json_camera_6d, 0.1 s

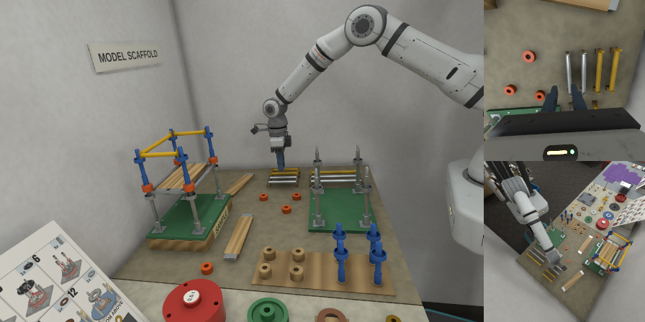R 150 17 1093, 15 93 35, 24 -37 90, 26. Base. Camera 1317, -14 -93 -35
{"arm": {"position": [0.150, 0.017, 1.093], "rotation": [-0.960, 0.047, 0.277, 0.240, -0.372, 0.897], "gripper": 0.026}, "base": [0.000, 0.000, 0.000]}

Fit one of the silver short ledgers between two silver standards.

{"arm": {"position": [0.149, 0.029, 1.113], "rotation": [-0.960, 0.043, 0.276, 0.240, -0.378, 0.894], "gripper": 0.026}, "base": [0.000, 0.000, 0.000]}
